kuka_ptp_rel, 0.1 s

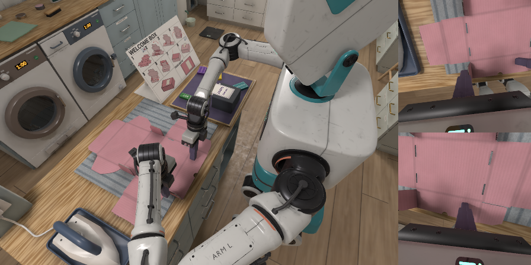R joints 84 15 -102 103 -99 66 -86, 378 42 15, 1 21 -98, -7 -98 -21, 0. L joints 86 59 -94 119 85 -85 56, 393 245 69, 0 -1 -100, -7 -100 1, 0. Torso joints 371. Base. Camera 159 461 791, 25 -56 -79, -92 -38 -2

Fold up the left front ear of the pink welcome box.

L: PTP_REL {A1 -1.45, A2 -0.14, A3 0.42, A4 -0.29, A5 0.37, A6 2.43, A7 -0.21}
L: GRIP(0.1)
